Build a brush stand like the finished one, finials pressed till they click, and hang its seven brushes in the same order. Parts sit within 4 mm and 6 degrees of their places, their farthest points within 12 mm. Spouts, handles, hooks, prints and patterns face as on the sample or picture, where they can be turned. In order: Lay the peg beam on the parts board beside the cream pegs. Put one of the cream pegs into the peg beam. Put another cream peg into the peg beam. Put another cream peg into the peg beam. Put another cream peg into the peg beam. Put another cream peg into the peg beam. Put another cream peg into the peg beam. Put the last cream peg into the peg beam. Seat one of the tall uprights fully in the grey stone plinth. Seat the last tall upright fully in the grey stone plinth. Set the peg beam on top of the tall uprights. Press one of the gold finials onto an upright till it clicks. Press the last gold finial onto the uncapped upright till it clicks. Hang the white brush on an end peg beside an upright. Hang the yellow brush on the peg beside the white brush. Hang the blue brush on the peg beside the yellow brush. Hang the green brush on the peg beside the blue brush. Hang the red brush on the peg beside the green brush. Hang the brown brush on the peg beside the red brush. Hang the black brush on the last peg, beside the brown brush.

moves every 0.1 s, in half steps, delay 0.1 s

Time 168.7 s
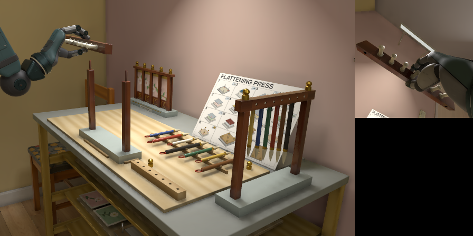C516 R429519516571507570507400502021t515529624i524565625m506566625e361467445

R500500500
hold
hold
hold
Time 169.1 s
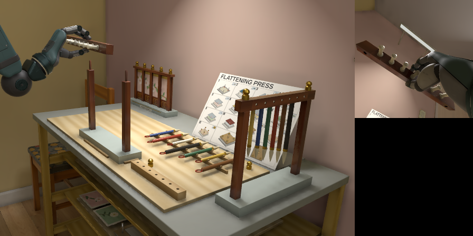C516 R430519516571507570507400502021t515529624i524565625m506566625e361467445

B500500500
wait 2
R507504513500500498500
R513510531500498496500
R524520561501496494500
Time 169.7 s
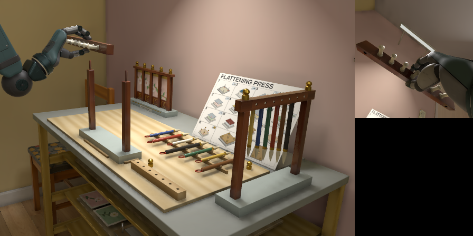C516 R430519517571507570507400502021t515529624i524565625m506566625e362467446

R532528582501496492500t504527490i498488496
R535532590501496492500
R532534584503496492500
R522532561
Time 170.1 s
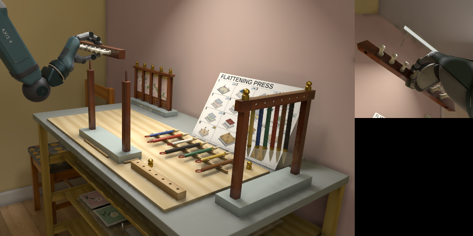C516 R437524532570503572502400502021t515529624i523565625m506565625e368478455

R511532533500498496500
R503524512
R500516502500500500500
R500506500
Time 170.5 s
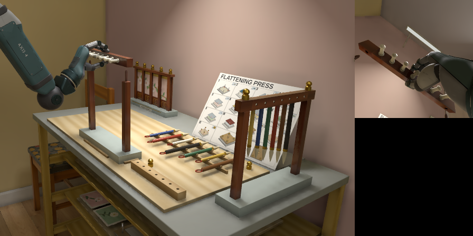C516 R440531540569500573499400501021t516529624i523566625m505565625e371487462

R500502500
hold
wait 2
R500502500
R500504500
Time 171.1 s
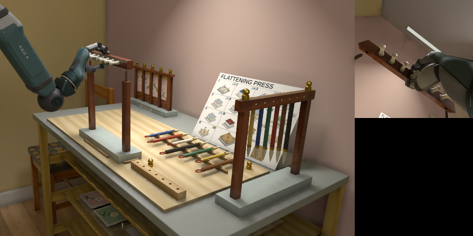C516 R440532541569500573499400501021t516529624i523566625m505565625e372488462

R500508500498502500500t502527491i499487496
R500512498
R500514498500500500500
R500514500
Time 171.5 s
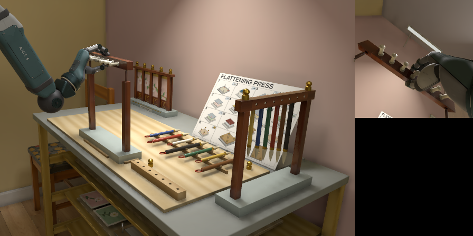C516 R440533541569501572499400502021t516529625i524565625m506565625e372489462

R500512500
R500510500
R500508498
hold
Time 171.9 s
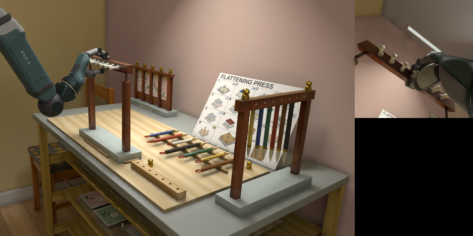C516 R440536541569500572499400501021t515529625i524565625m506565625e373491463

hold
hold
hold
R500508500
R502518500498502498500
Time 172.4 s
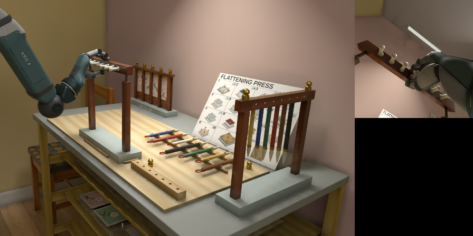C516 R440537541569500572499400501021t515529625i524565625m506565625e373491463

R504524500
R504522500498502498500
R502520500
R500514500t501527490m500489496
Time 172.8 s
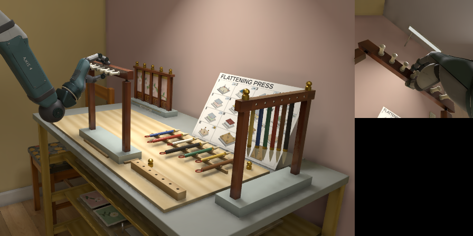C516 R440541541570500572498400502021t516529625i524565625m506565625e374495465

R500514500
R500514502
R500512502
Rt500525490i498485495m500486494
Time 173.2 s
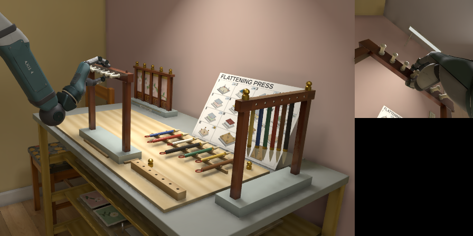C516 R440543541570500571497400502021t516530624i524567625m506566626e375496465

hold
Rt500523491
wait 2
R500504500t500512497i499492498m499492498
R500502500500500500500t500501500i500500501m500499500
R500500500t500498500i500502500m500502500
Rt500496500i500504500m500504500
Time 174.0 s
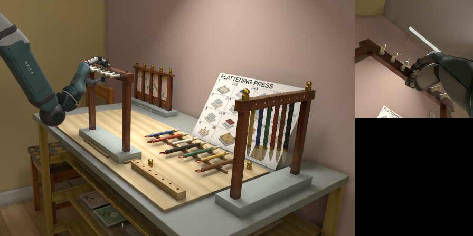C516 R440543541570499572497400502023t516530625i524568626m507568626e375497466

Rt499490499i500508499m500508499
hold
Rt499494500i500502500m500503500
Ri499498500m500499500
